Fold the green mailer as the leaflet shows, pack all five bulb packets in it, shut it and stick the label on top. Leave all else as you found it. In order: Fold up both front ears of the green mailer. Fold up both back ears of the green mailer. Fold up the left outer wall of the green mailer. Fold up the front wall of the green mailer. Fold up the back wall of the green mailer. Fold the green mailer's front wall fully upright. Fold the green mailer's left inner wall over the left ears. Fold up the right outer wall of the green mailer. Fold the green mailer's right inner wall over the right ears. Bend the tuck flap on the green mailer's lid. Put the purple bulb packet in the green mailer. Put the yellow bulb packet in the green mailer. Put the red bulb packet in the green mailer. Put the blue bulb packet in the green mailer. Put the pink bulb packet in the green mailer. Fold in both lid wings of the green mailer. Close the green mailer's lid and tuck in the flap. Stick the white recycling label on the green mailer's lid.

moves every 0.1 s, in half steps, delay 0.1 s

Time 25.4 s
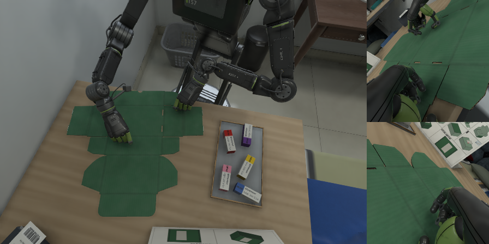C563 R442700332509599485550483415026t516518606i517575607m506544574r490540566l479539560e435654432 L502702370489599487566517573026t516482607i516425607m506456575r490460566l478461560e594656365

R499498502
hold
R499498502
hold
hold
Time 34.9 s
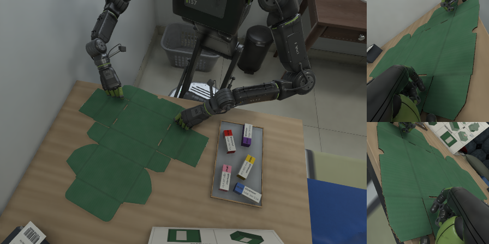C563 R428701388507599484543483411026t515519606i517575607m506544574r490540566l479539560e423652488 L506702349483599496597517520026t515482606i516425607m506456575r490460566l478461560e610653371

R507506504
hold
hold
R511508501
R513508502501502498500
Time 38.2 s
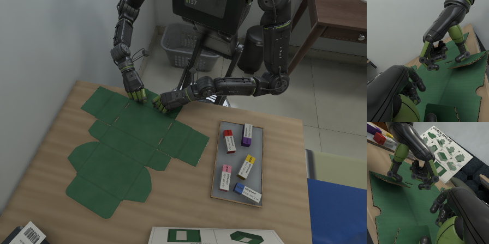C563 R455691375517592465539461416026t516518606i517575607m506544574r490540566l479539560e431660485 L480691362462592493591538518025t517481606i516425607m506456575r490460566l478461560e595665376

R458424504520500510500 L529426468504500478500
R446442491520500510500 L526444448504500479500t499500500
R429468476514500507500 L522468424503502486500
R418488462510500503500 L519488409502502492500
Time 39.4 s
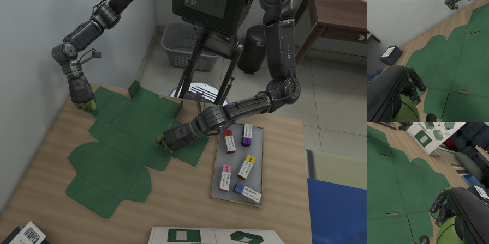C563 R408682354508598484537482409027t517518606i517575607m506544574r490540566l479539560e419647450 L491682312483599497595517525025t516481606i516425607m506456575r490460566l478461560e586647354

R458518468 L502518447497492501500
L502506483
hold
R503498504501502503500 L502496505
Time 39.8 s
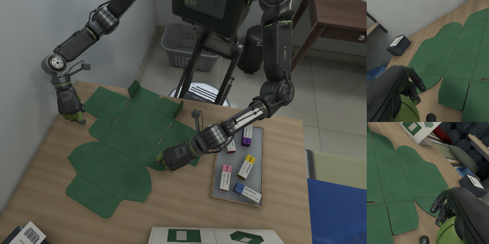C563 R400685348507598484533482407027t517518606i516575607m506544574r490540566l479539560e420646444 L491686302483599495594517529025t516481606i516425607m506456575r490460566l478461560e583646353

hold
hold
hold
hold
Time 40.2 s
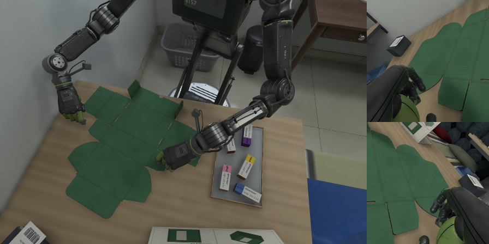C563 R400685348506599484532483407027t517518606i516575607m506544574r490540566l479539560e420646444 L491686302483599495594517529025t516481606i516425607m506456575r490460566l478461560e583646353

R501496503
L504496502
hold
hold
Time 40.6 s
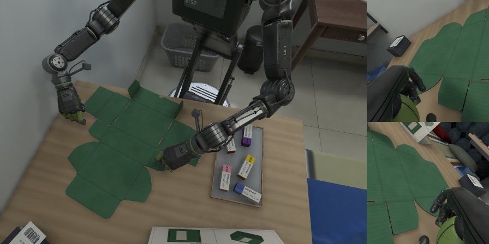C563 R400685348506599484532483407027t517518606i516575607m506544574r490540566l479539560e420646444 L491686302483598495594517529025t516481606i516425607m506456575r490460566l478461560e583646353

hold
R498526495 L496526494
R495552488 L490552484500502500500
R495560487500502500500 L490560484
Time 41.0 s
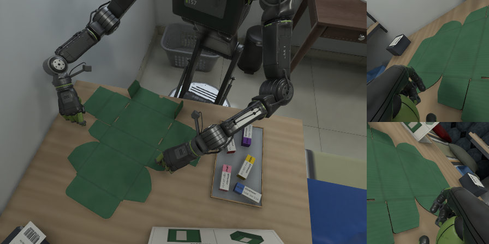C563 R399689347506599484532483407027t517518606i516575607m506544574r490540566l479539560e420646443 L490690301484599495594517529025t516481606i516425607m506456575r490460566l478461560e582647353

R496548489 L493550487
R499538497 L498540495
R499528502 L502530501
R503516504 L503514504
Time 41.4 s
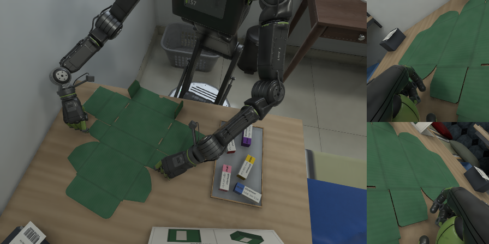C563 R398700345506599484531483407027t517518606i516575607m506544574r490540566l479539560e424647438 L489700298484599496594517528025t516481606i516425607m506456575r490460566l478461560e577649355

L501504503
Rt501500500
hold
hold
L502498501
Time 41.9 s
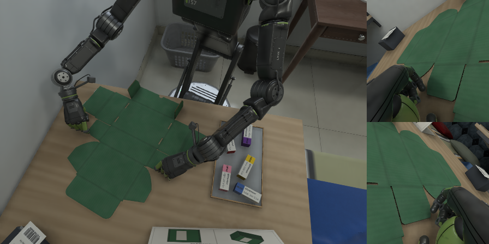C563 R398701345506599484531483407026t517518606i516575607m506544574r490540566l479539560e424647437 L489702299484599495594517528025t516481606i516425607m506456575r490460566l478461560e576650355

R502500501 L502500501
R502502501t501500501
L502500501
Rt500500501 L500502500
Rt499500501
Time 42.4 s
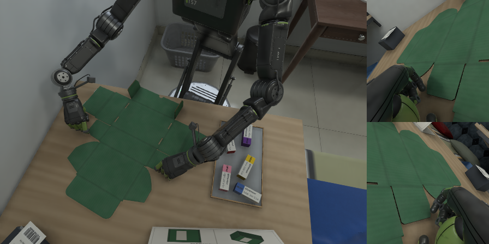C563 R398701345506599484531483407026t517519606i516575607m506544574r490540566l479539560e424647437 L489702299484599495594517528025t516481606i516425607m506456575r490460566l478461560e576650355

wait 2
L501500503
Rt499500501
Rt498500501 L501502503
Lt501501500
L502504501t501501501
R502500501
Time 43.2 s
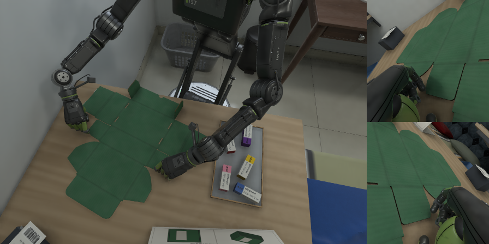C563 R398701345506599484531483406026t516519607i516575607m506544574r490540566l479539560e424647437 L489703299483599495594517528025t516481606i516425607m506456575r490460566l478461560e575650355

L501502503t501501501
Rt499500500 Lt500501501
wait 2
R498504504497500501500 L503506504
R498506504 L503510504
R504506502 L496510507
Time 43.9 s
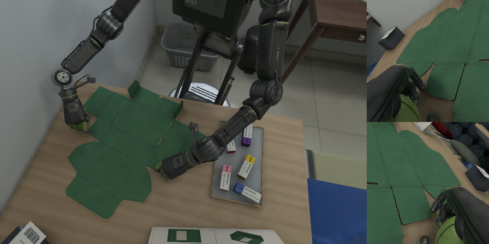C563 R398701345506598483531482407025t516520606i516575607m506544574r490540566l479539560e424647437 L489703299484599495594517528026t516481606i516425607m506456575r490460566l478461560e575650355

R513506497t500498501 L488510510
R520506492 L482510513
R522506491 L481510515
R524506492 L481510515t502501501
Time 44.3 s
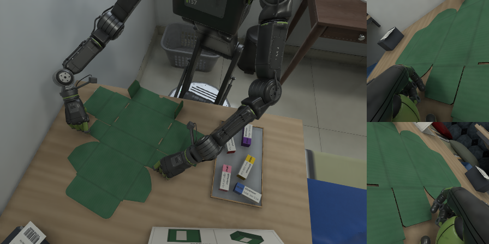C563 R399701344505598483531483407026t514519606i516575607m506544574r490540566l479539560e425648437 L487703300484599495594517528026t515481606i516425607m506456575r490460566l478461560e574650355

R524506492t503499501 L481510515t503501501
R521506493 L484510514
R516506495 L489508513t504501501
R513502497t503499501 L493504510
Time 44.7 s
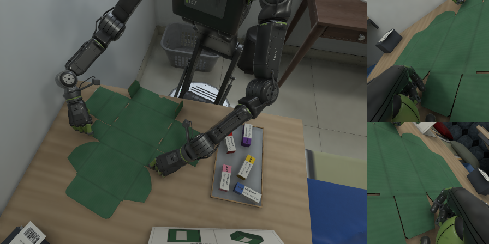C563 R403701343505598483531483407026t515519606i516575607m506544574r490540566l479539560e426649437 L483703301484599495594517528025t514481606i516425607m506456575r490460566l478461560e571650356

R509496500 L496498507t504501501
R509486500t504499501 L496488507
R512476499t504500500 L495478511501502503500t504500501
R518466495498496499500 L489468513499504502500
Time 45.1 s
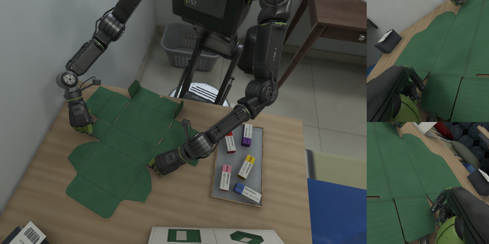C563 R404700342505599484531483407028t515517608i516575607m506544574r490540566l479539560e426649437 L482702302484599495595516528027t516483607i516425607m506456575r490460566l478461560e572650356

R523464494498492499500 L484462514499508502500t504499499
R530462488498488499500t504502498 L475460519501512503500t504498498
R538462486499484497500t505503498 L468460524501516503500t505497498
R548464479497488496500 L456462530502512505500t505496498
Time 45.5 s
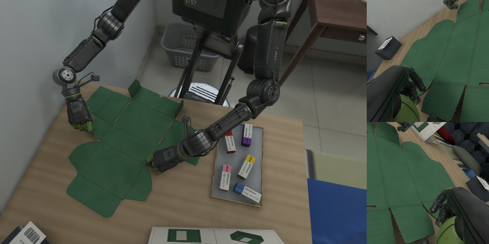C563 R406694342505598484536483408029t514516608i516575607m506544574r490540566l479539560e424648438 L481696303484599495596517523029t515485608i516425607m506456575r490460566l478461560e572648354

R556470472494496495500t506504498 L446470533500504509500t506496498
R564486469487498491500t506504498 L438486539499500515500t506495498
R564504469479500488500t505502499 L437506538498500521500
R558524473475500488500 L445526535498500526500t504500500
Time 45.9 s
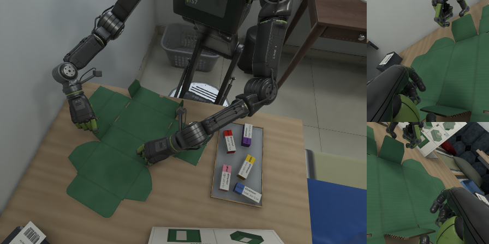C563 R416684337509597479541477412023t518521605i516575607m506544574r490540566l479539560e426648436 L472686308477597495596523517023t518479605i516425607m506456575r490460566l478461560e567647354

R549536477475500488500t501496502 L454538529496500527500t502504502
R544526479477502488500t500497501 L460524522495498529500t500503501
R540522486479502492500t499498501 L471522523496498522500t499502501
R536526491485500495500t498498501 L477526520496498513500t497502501
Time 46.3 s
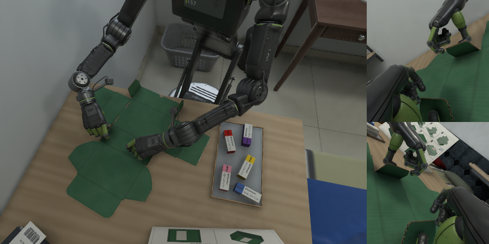C563 R427690330518591462537458417025t520520606i516575607m506544574r490540566l479539560e434657438 L459692314458591493589542517024t521480605i516425607m506456575r490460566l478461560e563656362

R527528491 L479528514498500508500t497502501
R520528492t498499501 L483530512t497501501
R515528492498500499500 L487528509499500502500t497501501
R511518496 L492520507
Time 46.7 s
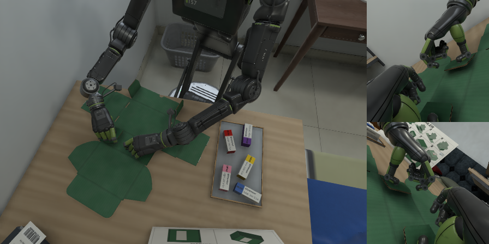C563 R432696328519588457537453420027t518518607i516575607m506544574r490540566l479539560e438659436 L455698317454588492587547516026t518482607i516425607m506456575r490460566l478461560e560657364

R508518497500500500500t499501499
Lt500499499
R504514497 L499516502
R498500499503500499500t502501499 L503502499501500498500t501498499
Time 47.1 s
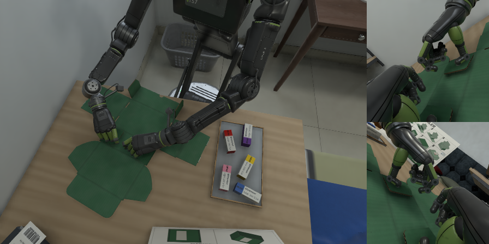C563 R433696328518589457537454420027t515517607i516575607m506544574r490540566l479539560e439658435 L454698318455589491587546516027t515483607i516425607m506456575r490460566l478461560e558657364

R493480501506500501500t503501499 L508482497503500495500
R486448506511500505500t503500500 L515450492503502490500
R479420514516500508500 L524420492504502484500
R473406518521500511500t499500500 L532406489504500475500
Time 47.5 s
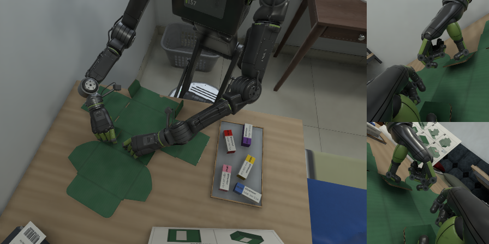C563 R431692328517591463538459417026t518519606i516575607m506544574r490540566l479539560e435657436 L456694316460592493590540517026t516481606i516425607m506456575r490460566l478461560e560655361

R471410517525500512500t498500500 L533410487504498473500e506444452
R481442511516500508500 L521442488503498481500
R494478504
R501498503503500499500 L502498501
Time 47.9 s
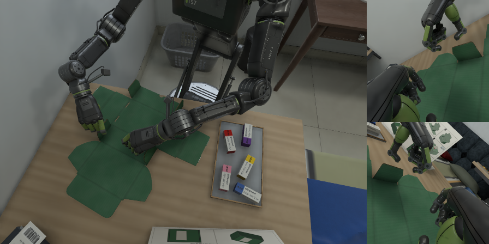C563 R425676332510597476540475412026t517518606i516575607m506544574r490540566l479539560e427648434 L462677314476597495595525518025t516481606i516425607m506456575r490460566l478461560e563645353

hold
hold
hold
R502498501
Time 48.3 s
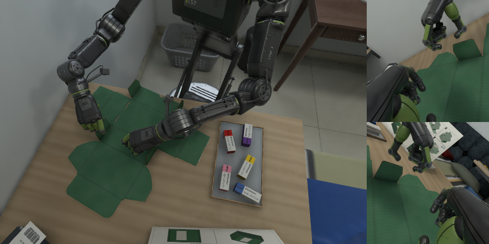C563 R425676332510597478540476412026t517518606i516575607m506544574r490540566l479539560e427648434 L462677314476597496595524518025t516481606i516425607m506456575r490460566l478461560e563645353

Rt500500501i500501502m500500501
Rt501496508i500507510m499501511
Rt501487516i502518517m498512533
Rt498476516i504525514m499541547
Rt499474509i506521506m501554539
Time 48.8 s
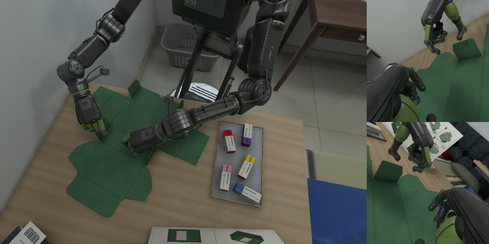C563 R425676332510597478540475412043t518510618i517589622m505548597r490540566l479539560e427648434 L462678314476597496595524518025t516481606i516425607m506456575r490460566l478461560e563645353

Rt499483502i506510500m502550518
Rt499492499i504504499m502528502
Rm500512499
hold
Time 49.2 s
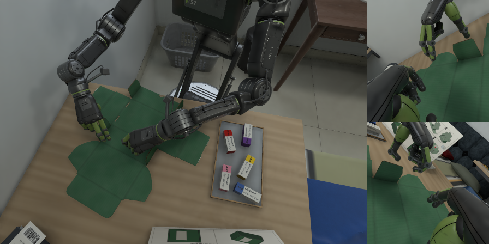C563 R425676332510597478540475412096t516488623i524605624m506604625r490540566l479539560e427648434 L462678314476597496595524518025t516481606i516425607m506456575r490460566l478461560e563645353

R516498512503492504500 L524498501501500498500
R539502533508478506500 L564498496502500496500
R556504548511470510500 L595498493501498494500
R563504553513466511500e488498514 L605498496501496494500
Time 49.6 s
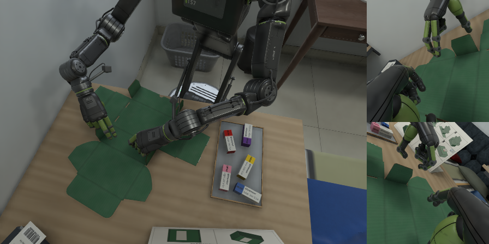C563 R430676336509598482550480416096t515488623i524606624m506606625r490540566l479539560e426648435 L471678313478598496596522519025t516481606i516425607m506456575r490460566l478461560e568646352

R562502555514466512500 L602502497503496495500
R560504554515466510500 L599510498503498495500
R556510550513466509500 L598518500
R550520543513468509500 L597524501
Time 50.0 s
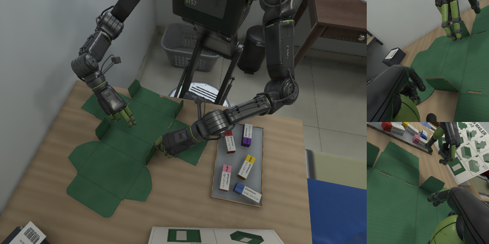C563 R443678348504600493571493429096t515488623i524606624m506606625r490540566l479539560e424648438 L493679312482598496596518521025t516481606i516425607m506456575r490460566l478461560e587646354

R538536532510476507500 L597528501
R523554521 L597530503
R510566512 L585528504
R502570505 L563520504
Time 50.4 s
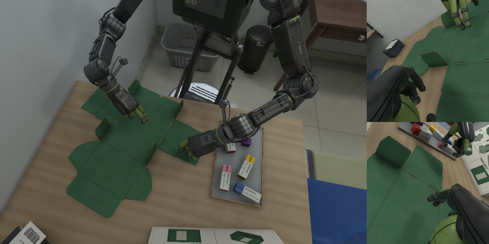C563 R450689354500600499580500440096t515488623i524606624m506606625r490540566l479539560e427652440 L515686313482598496596518521025t516481606i516425607m506456575r490460566l478461560e608645361

R499558502 L538510503
R499540502
R499524502
R500526504m500501500 L499498502
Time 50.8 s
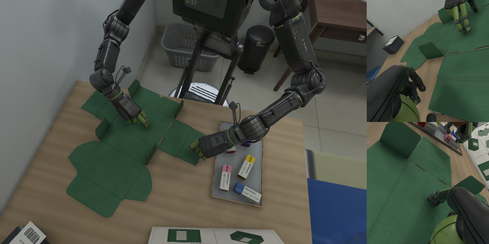C563 R450697354501600498580498440096t515488623i524606624m507606625r490540566l479539560e429654441 L520688313482598496596518521025t516481606i516425607m506456575r490460566l478461560e612644363

R500528504
hold
hold
hold
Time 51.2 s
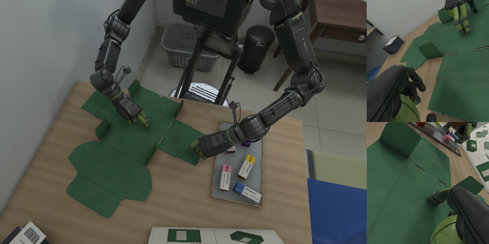C563 R450698354501600497580497440096t515486623i524606624m507605624r490540566l479539560e429654441 L521687313482598496596518521025t516481606i516425607m506456575r490460566l478461560e612644362

Rm499503502
Rt500502501m498504502 L496500498
Rt500503501
hold
Rm498504501 L498500499
